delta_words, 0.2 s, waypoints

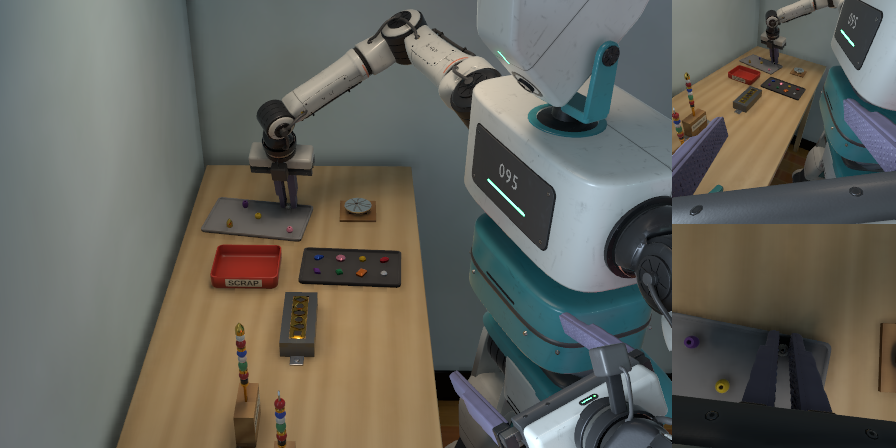R -110 937 1504, 4 94 34, 99 0 -12, 12. L 193 600 644, -27 32 91, 89 -29 36, 128. Base. Camera 1780, 0 55 83, 100 1 0

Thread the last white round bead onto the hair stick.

R up 3 tipaway 0 close 3 L right 0 B500500500
